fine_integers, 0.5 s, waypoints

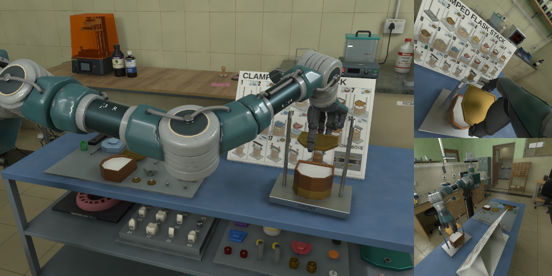R 386 -711 1028, 0 0 -100, 95 -30 0, 82, tips 15 -3 125, 24 93 126, 7 96 125, -10 43 56, -22 42 51. Base. Camera -450 -696 1397, 86 29 -41, 31 -95 -2
38611,-71082,102807,25366,18528,-78,8208,1531,-253,12462,2393,9266,12570,675,9645,12511,-995,4323,5558,-2170,4153,5087,0,0,0

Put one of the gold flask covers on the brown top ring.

38584,-71071,97157,25320,18498,56,6723,1713,3588,12311,2256,7294,12553,629,7769,12394,-1009,4353,5539,-2128,4152,5085,2,1,-2
